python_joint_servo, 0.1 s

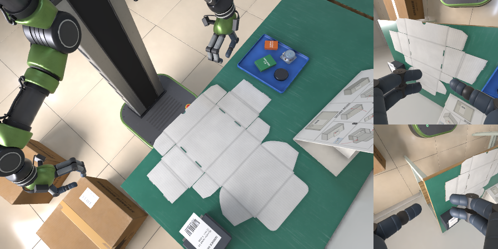R joints 68 -15 103 8 -69 -143, 268 -454 164, 38 41 -83, 8 88 47, 43, tips 0 -31 129, 12 29 131, -12 29 131. L joints -7 -23 117 -14 -79 -76, 381 148 212, 30 -47 -83, 8 88 -47, 42, tips 0 30 130, 12 -29 130, -12 -29 130. Torso joints 812. Base. Camera 627 -229 846, -29 18 -94, 76 64 -11
right.servo_j([1.180, -0.255, 1.793, 0.136, -1.208, -2.489])
right.gripper.move(0.043)
right.move_thumb(0.000, -0.031, 0.129)
right.move_index(0.012, 0.029, 0.131)
right.move_middle(-0.012, 0.029, 0.131)
left.servo_j([-0.130, -0.409, 2.050, -0.246, -1.383, -1.323])
left.gripper.move(0.042)
left.move_thumb(0.000, 0.030, 0.130)
left.move_index(0.012, -0.029, 0.130)
left.move_middle(-0.012, -0.029, 0.130)
torso.move(0.812)
base.move(0.000, 0.000, 0.000)

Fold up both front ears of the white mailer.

right.servo_j([1.180, -0.253, 1.774, 0.138, -1.190, -2.493])
right.move_index(0.012, 0.030, 0.131)
right.move_middle(-0.012, 0.030, 0.131)
left.servo_j([-0.129, -0.409, 2.032, -0.246, -1.365, -1.320])
left.move_thumb(0.000, 0.031, 0.129)
torso.move(0.788)
